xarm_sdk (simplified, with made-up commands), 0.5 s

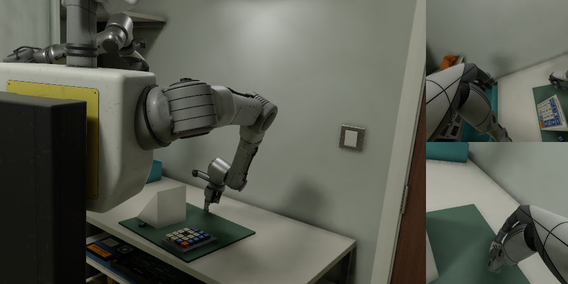R 755 -64 36, -3 20 -98, 99 16 0, 4, tips 17 36 123, 19 66 124, 7 47 72, -11 44 64. L 591 161 493, 0 0 -100, -100 0 0, 104, tips 9 10 133, 25 -112 135, 6 -113 135, -11 -113 131. Base. Camera -667 -537 621, 93 30 -20, 32 -94 7
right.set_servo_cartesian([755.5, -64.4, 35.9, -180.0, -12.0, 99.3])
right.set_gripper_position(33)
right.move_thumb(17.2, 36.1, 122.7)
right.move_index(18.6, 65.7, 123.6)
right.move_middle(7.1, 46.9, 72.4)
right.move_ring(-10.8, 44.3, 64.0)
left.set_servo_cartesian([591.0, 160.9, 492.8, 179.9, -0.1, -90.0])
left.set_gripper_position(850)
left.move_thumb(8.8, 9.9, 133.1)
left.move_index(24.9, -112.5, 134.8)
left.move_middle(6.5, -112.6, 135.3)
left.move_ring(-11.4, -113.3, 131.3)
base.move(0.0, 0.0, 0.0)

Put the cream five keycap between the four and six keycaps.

right.set_servo_cartesian([712.7, -86.6, 79.9, -180.0, -12.1, 146.9])
right.set_gripper_position(2)
right.move_thumb(18.2, 41.7, 121.1)
right.move_index(19.4, 60.6, 121.6)
right.move_middle(7.1, 47.9, 69.8)
right.move_ring(-10.7, 44.8, 62.9)
left.set_servo_cartesian([590.7, 158.6, 493.2, 179.8, 0.0, -90.0])
